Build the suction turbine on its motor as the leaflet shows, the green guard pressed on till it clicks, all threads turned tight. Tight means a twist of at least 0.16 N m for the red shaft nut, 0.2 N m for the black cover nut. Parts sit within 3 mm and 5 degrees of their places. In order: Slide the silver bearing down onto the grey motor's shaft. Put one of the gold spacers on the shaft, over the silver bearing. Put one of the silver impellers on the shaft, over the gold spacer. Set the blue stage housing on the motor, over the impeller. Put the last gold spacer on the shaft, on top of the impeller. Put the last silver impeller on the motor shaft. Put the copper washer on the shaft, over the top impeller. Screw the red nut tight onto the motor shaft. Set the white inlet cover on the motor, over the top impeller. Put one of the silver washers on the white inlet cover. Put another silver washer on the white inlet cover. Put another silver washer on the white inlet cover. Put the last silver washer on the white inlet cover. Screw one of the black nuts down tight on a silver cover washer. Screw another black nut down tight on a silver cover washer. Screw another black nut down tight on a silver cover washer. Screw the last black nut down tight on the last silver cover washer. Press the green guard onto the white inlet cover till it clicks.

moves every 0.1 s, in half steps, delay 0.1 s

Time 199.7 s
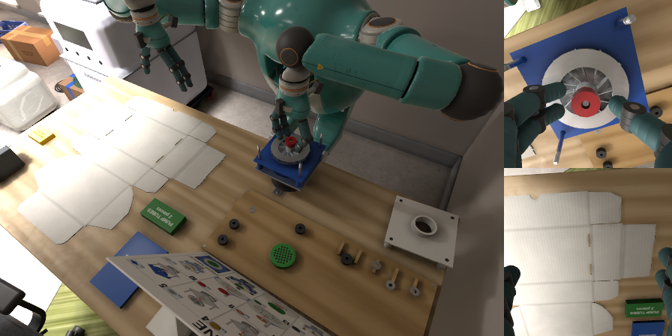C550 R438615421500600499583499444126t500425646i512574647m488574647e403591479 L518635375501600501563500423039t500528645i512472646m488470647e587586349

L500500502500440502500t500495500i500505500
Lt500495500i500505500m500506500
Lt500495500i500505500m500506500
Lt500495500i500505500m500506500
L500500500500502500500t500501500i500505500m500506500
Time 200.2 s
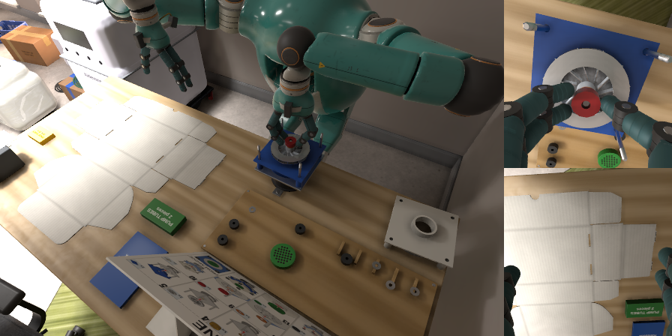C550 R438615421500600499583499444126t500425646i512574647m488574647e403591478 L518635375500600501591500459024t500520645i512480646m488478647e588584350

L500500500500530500500t500501500i500505500m500506500
L500500498500566498500t500491497i500505498m500507498
L500500498500584498500t500479491i500513494m500513494
L500500498500586500500t500470485i500522490m500520491e500506498
L500498500500586500500t500474487i500521491m500517492
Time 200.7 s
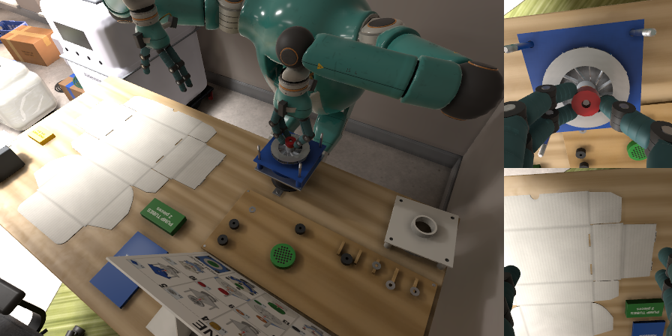C550 R437615421500600499583499444126t500425646i512574647m488574647e403591478 L518635375501600501568500426017t500518645i512482647m488484646e587586349

L500498502500586500500t500474486i500523490m500518492
L500498502500560500500i500524489
L505498503500526498500i500526489m500514494
L508498503i500527488m500511495
hold
